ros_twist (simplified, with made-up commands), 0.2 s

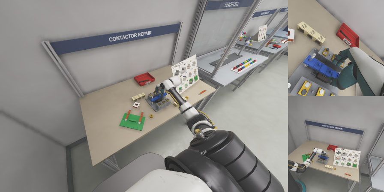R 507 -481 105, 0 0 -100, 100 0 0, 38, tips 15 20 125, 24 73 126, 7 74 126, -10 40 66, -21 39 59. Base. Head -32 46. Camera 59 -48 709, 59 -36 -72, -52 -85 0

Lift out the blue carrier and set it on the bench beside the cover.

twist: {linear: {x: 0.001, y: 0.004, z: -0.080}, angular: {x: 0.00, y: 0.00, z: 0.00}}
gripper: {position: 0.038}
thumb: {thumb_x: 0.000, thumb_y: 0.000, thumb_z: 0.000}
index: {index_x: 0.000, index_y: 0.000, index_z: 0.000}
middle: {middle_x: 0.000, middle_y: 0.000, middle_z: 0.000}
ring: {ring_x: 0.000, ring_y: 0.000, ring_z: 0.000}
little: {little_x: 0.000, little_y: 0.000, little_z: 0.000}
cmd_vel: {linear: {x: 0.000, y: 0.000}, angular: {z: 0.00}}
head: {pan: 0.00, tilt: 0.00}
